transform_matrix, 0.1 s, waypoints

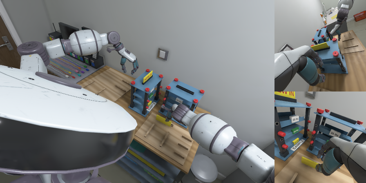R 684 88 94, -7 24 -97, 97 24 -1, 22, tips 21 37 153, 34 79 154, 9 79 154. L 662 479 284, -1 0 -100, -63 77 1, 33, tips 21 -31 153, 34 -85 154, 9 -85 154. Base. Camera 68 -180 890, 54 51 -67, 72 -69 5
right matrix: -0.234 0.970 -0.066 0.684 0.939 0.243 0.242 0.088 0.250 -0.005 -0.968 0.094; gripper: 0.022; thumb: 0.021 0.037 0.153; index: 0.034 0.079 0.154; middle: 0.009 0.079 0.154
left matrix: -0.773 -0.634 -0.014 0.662 -0.634 0.773 0.001 0.479 0.010 0.010 -1.000 0.284; gripper: 0.033; thumb: 0.021 -0.031 0.153; index: 0.034 -0.085 0.154; middle: 0.009 -0.085 0.154
base: 0.000 0.000 0.000

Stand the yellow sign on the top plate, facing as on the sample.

right matrix: -0.243 0.968 -0.068 0.685 0.937 0.253 0.243 0.087 0.252 -0.005 -0.968 0.094
left matrix: -0.737 -0.676 -0.009 0.648 -0.676 0.737 0.005 0.532 0.003 0.010 -1.000 0.210; index: 0.034 -0.083 0.154; middle: 0.009 -0.084 0.154
base: 0.000 0.000 0.001
